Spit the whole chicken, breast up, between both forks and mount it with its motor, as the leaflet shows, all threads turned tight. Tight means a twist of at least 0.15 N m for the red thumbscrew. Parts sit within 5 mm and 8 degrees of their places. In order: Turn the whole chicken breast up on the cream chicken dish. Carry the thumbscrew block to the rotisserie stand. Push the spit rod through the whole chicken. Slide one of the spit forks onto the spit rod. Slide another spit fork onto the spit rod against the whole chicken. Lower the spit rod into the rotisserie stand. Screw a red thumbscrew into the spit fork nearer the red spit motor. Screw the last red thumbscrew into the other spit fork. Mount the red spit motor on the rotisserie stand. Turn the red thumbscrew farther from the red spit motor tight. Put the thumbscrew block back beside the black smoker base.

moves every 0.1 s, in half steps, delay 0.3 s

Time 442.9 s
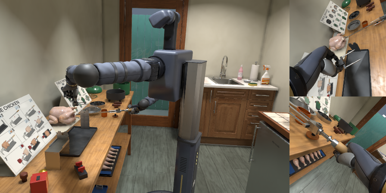C515 R480651638483595527459468585000t541577594i520540566m507538566r490534561l480533560e551593661 L400593535501600500552500415007t516469624i515439625m507455563r490457556l478458551e446535443

R498496496
R493496495498502504500
R491496495
R489496493
R489496493
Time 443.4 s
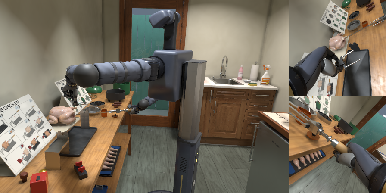C515 R479651638483595527460468586000t541577594i520540566m507538566r490534561l480533560e551593661 L400593535501600500552500415007t516469624i515439625m507455563r490457556l478458551e446535443

R489496495
R492498497
R492498497
R489498495
R487496495
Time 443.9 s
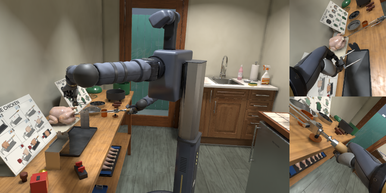C515 R476650636483595528460468586000t541577594i520540566m507538566r490534561l480533560e548594659 L400593535501600500552500415007t516469624i515439625m507455563r490457556l478458551e446535443

R490496497
R492496497
R492498497
hold
R498498498
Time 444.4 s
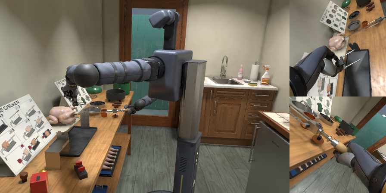C515 R473650636483595528460468586000t541577594i520540566m507538566r490534561l480533560e546595658 L400593535501600500552500415007t516469624i515439625m507455563r490457556l478458551e446535443

hold
Lt504462481
hold
hold
R475496493498502502500
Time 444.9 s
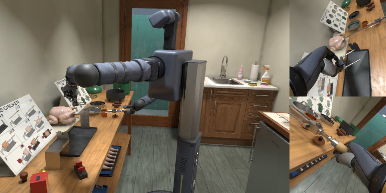C515 R472651635483595528460468586000t541577594i520540566m507538566r490534561l480533560e545595657 L400593535501600500552500415007t516469624i515439625m507455563r490457556l478458551e446535443

R448496483e454506479
R435498478
R433498479
R433498479
R436496480
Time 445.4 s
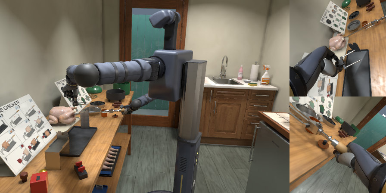C515 R465650633484595528461468586000t541577594i520540566m507538566r490534561l480533560e540596655 L400593536501600500552500415007t515469624i515439625m507455563r490457556l478458551e446535443

R438498480
R433498479e448496465
R433498479e446494465
R433498479
R436498480
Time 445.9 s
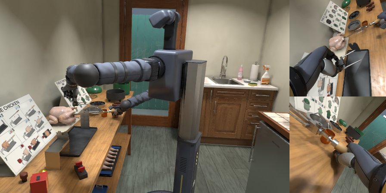C515 R446651628484595528461468586000t541577594i520540566m507538566r490534561l480533560e526598646 L400593535501600500552500415007t515469624i515439625m507455563r490457556l478458551e446535443

R438496482
R448498483
R460498486
R477496492
hold
